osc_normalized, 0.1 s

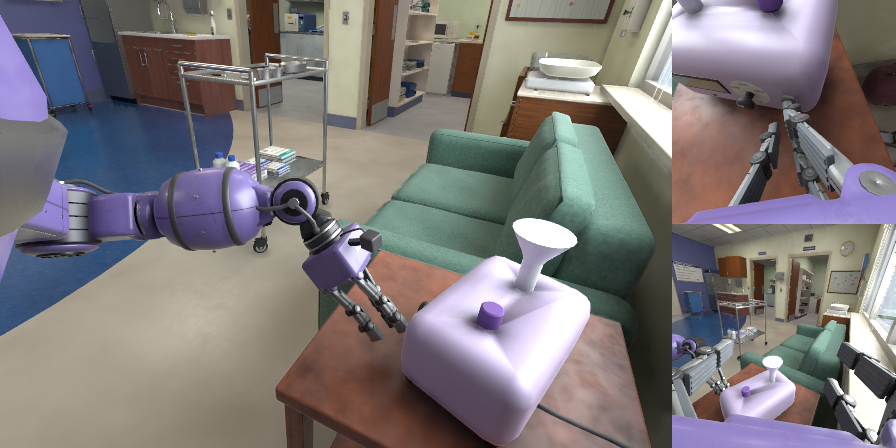R 534 -251 423, 71 70 -7, 69 -71 -15, 128. L 544 106 61, 23 -62 -75, -94 -35 0, 13. Camera 164 -117 486, 65 58 -49, 68 -73 3

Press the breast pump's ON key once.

[0.000, 0.000, 0.000, 0.000, 0.000, 0.000, -1.00, 0.000, -0.003, 0.000, 0.000, 0.000, 0.000, 0.78]
